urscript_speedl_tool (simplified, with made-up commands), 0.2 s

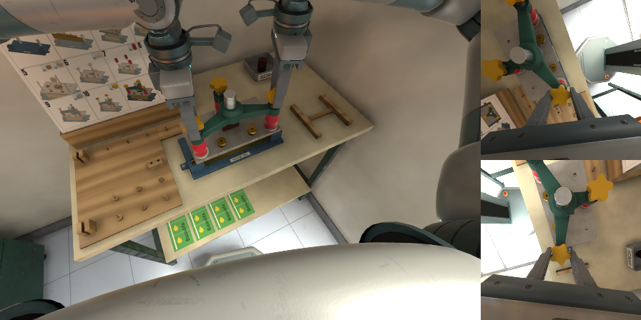R 96 359 423, 0 100 0, -4 0 100, 47. L -111 361 318, 0 100 0, 20 0 -98, 47. Base. Camera 549, 0 85 53, 100 0 0

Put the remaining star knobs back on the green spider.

right: speedl(in_tool([-0.003, -0.004, 0.001, -0.01, 0.02, 2.08]), a=5)
right: rq_move(181)
left: speedl(in_tool([-0.004, 0.001, 0.000, 0.00, 0.00, 2.13]), a=5)
left: rq_move(182)
set_base([0.000, 0.000, 0.00])
